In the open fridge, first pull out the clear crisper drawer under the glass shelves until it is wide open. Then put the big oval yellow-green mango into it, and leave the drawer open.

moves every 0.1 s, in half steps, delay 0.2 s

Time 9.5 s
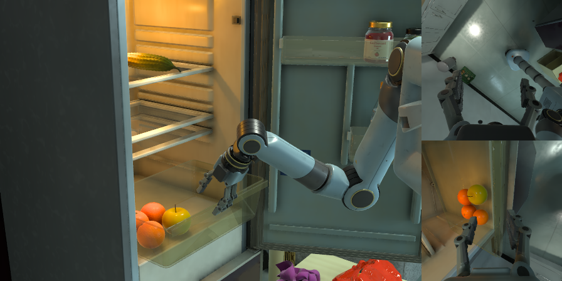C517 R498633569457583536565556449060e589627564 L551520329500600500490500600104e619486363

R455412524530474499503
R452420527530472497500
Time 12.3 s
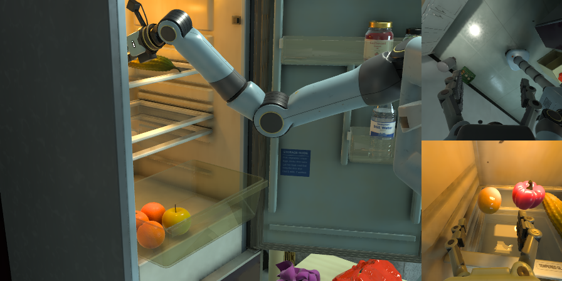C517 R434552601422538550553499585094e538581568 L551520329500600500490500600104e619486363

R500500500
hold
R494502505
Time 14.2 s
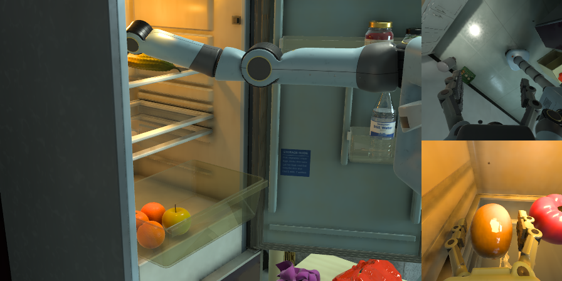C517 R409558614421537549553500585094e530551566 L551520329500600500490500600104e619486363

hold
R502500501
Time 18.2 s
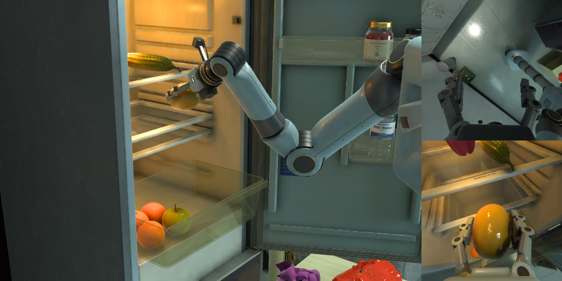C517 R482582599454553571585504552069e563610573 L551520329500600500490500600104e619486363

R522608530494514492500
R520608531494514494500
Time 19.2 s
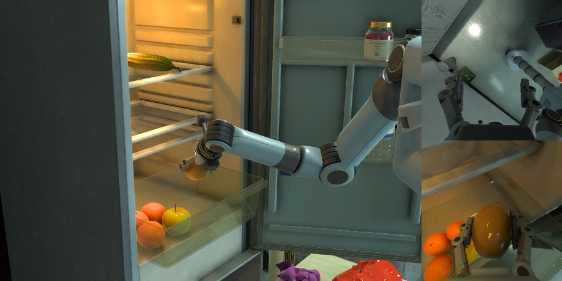C517 R489636615472563572593500536069e582619580 L551520329500600500490500600104e619486363

R488584524
R491572516
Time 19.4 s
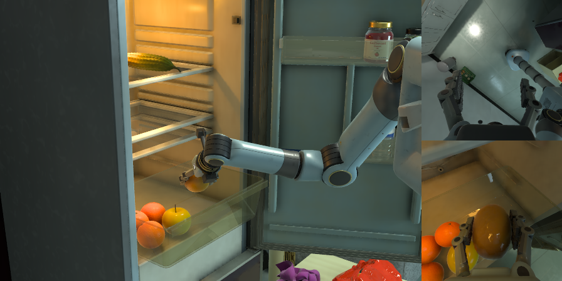C517 R488646618473563572593500536069e583619579 L551520329500600500490500600104e619486363

R494558513
R496540507
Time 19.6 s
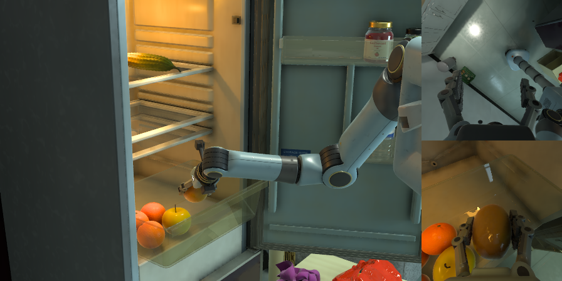C517 R487655621473564572593500536069e582620578 L551520329500600500490500600104e619486363

R497524501
hold
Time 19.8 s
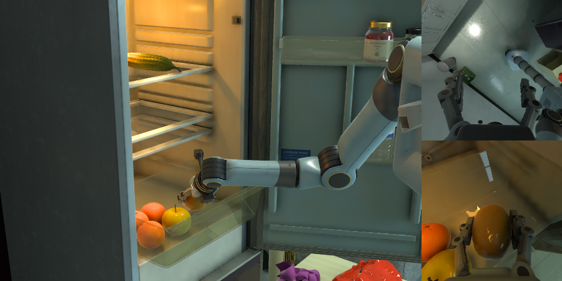C517 R486662623473563572593500536069e581620577 L551520329500600500490500600104e619486363

hold
hold
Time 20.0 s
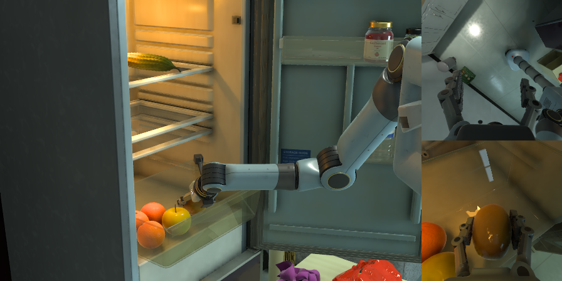C517 R486665624472563572593500536069e581620576 L551520329500600500490500600104e619486363

hold
hold
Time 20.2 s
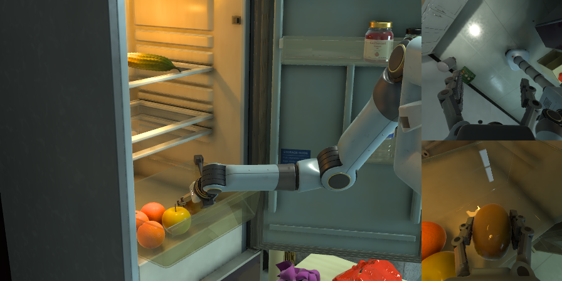C517 R486665623472563572593500536069e581620576 L551520329500600500490500600104e619486363

hold
hold
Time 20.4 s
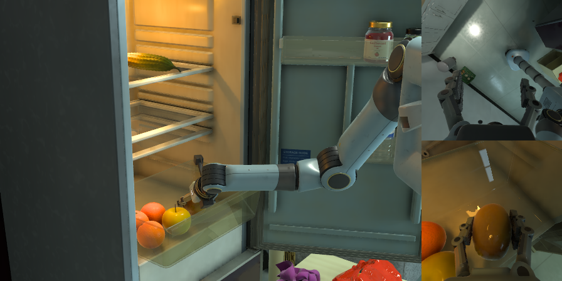C517 R486665623472563572593500536069e581620576 L551520329500600500490500600104e619486363

R499502502500500500518
hold
R499502502
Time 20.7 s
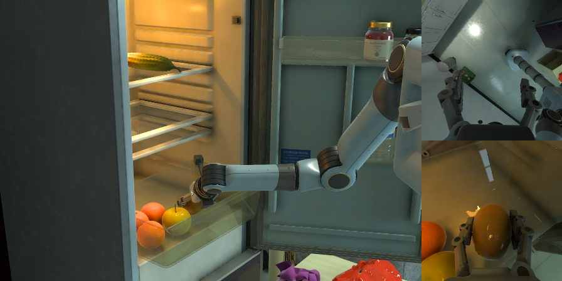C517 R486665623472563572593500536069e581620576 L551520329500600500490500600104e619486363

hold
hold
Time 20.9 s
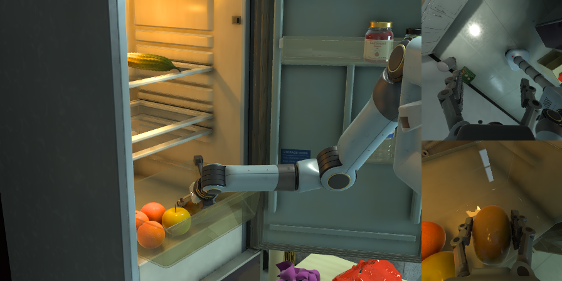C517 R486665623472563572593500536079e580620576 L551520329500600500490500600104e619486363

hold
R501492496
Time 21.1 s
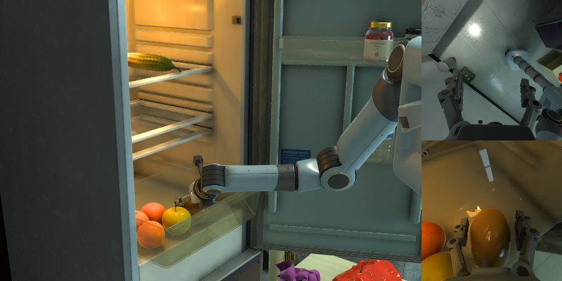C517 R486666623472563572593500536088e580620576 L551520329500600500490500600104e619486363

R503478490
R507460483
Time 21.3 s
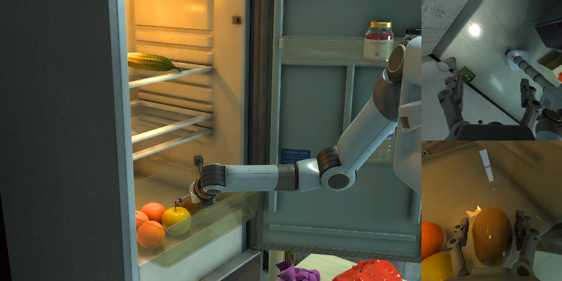C517 R486665623472563572593500536088e580620576 L551520329500600500490500600104e619486363

R512440474
R513426466
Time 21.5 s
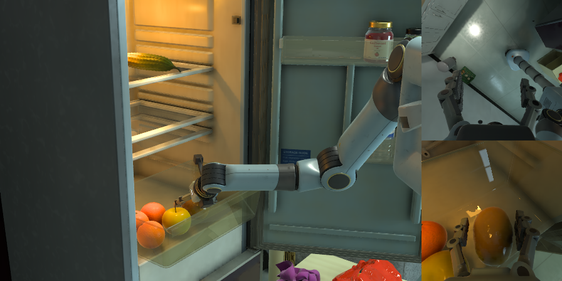C517 R486664622472563572593500536088e581620576 L551520329500600500490500600104e619486363

R514418461
R516414457
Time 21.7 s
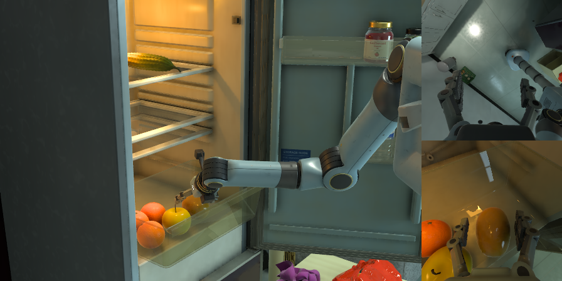C517 R487658620472563572593500536088e583620577 L551520329500600500490500600104e619486363

R517406453
R517402451
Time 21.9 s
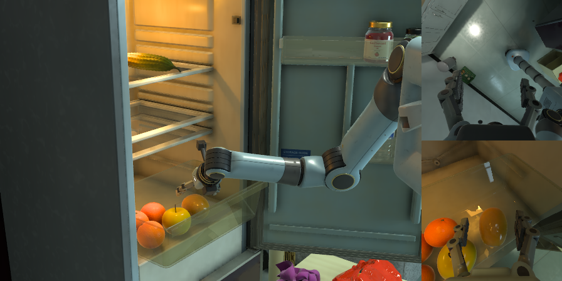C517 R489650616472563572593500536088e584621577 L551520329500600500490500600104e619486363

R519404452
R517418459
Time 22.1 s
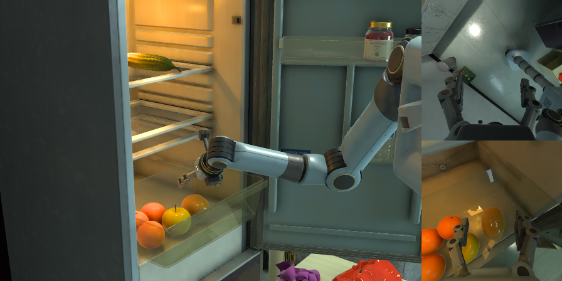C517 R491638610472563572593500536088e583621576 L551520329501600500490500600104e619486363

R511440472
R505466485
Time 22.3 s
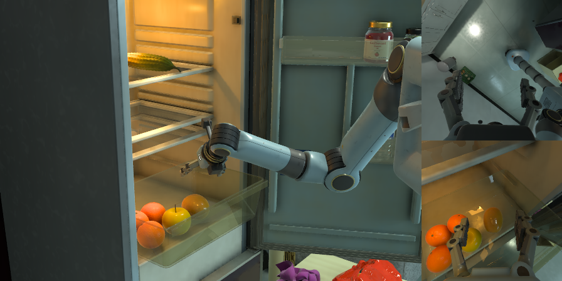C517 R492631606472563572593500536088e583621576 L551520329500600500490500600104e619486363

R502486492
hold
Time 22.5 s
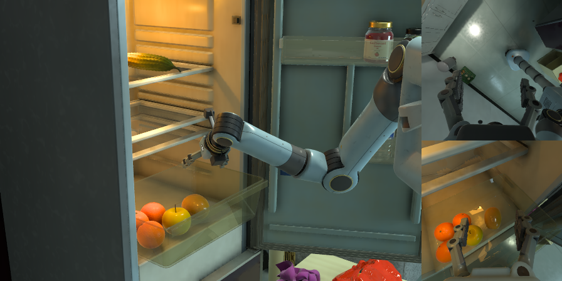C517 R494624603472563572593500536088e581621574 L551520329500600500490500600104e619486363

hold
hold
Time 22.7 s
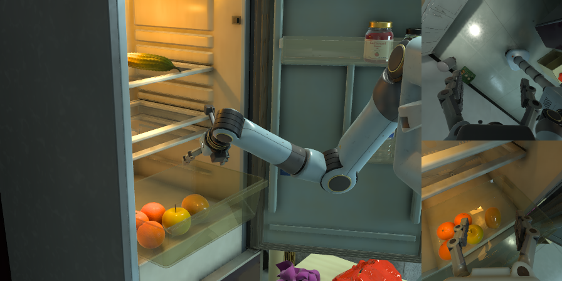C517 R494623602472563572593500536088e580621573 L551520329500600500490500600104e619486363

hold
R499500502
hold
R499500502
